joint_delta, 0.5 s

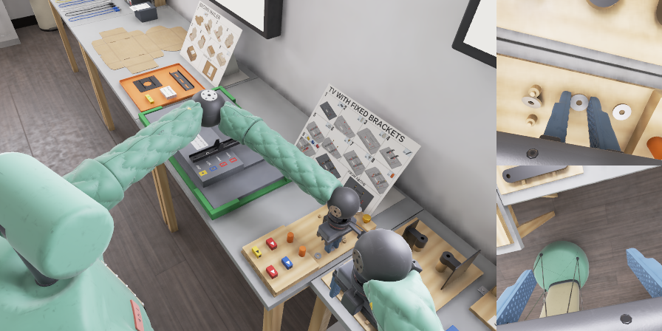R joints 104 68 -80 134 -70 103 -111, 519 -295 289, 0 0 -100, 0 -100 0, 110. L joints 92 25 -102 100 89 -79 -15, 749 -29 12, 0 0 -100, -100 0 0, 21. Torso joints 575. Camera 161 -462 1019, 39 61 -69, 84 -54 0

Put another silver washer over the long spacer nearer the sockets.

R499501499501499499500500 L515502505505516491500495 T502
